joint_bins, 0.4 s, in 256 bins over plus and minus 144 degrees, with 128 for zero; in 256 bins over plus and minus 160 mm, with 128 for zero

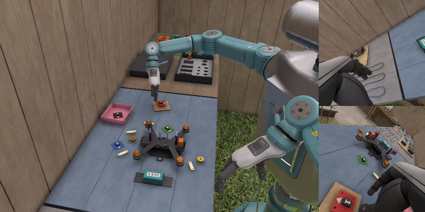R joints 92 75 -91 64 131 -80 -91, 470 -500 68, -2 2 -100, 29 96 1, 12, tips 15 28 125, 15 66 126, 6 44 74. L joints 92 50 -55 140 69 -108 78, 425 187 227, 0 0 -100, -100 0 0, 96, tips 15 12 123, 21 -106 124, 4 -106 125. Torso joints 229. Base. Camera 737 564 744, -22 -80 -55, -97 25 1

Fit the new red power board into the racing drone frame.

126 129 128 128 128 125 120 30 128 128 128 128 128 128 128 128 128 128 128 128 128 128 128 128 255 128 128 128 128 128 128 128 128 128 128 128 128 128
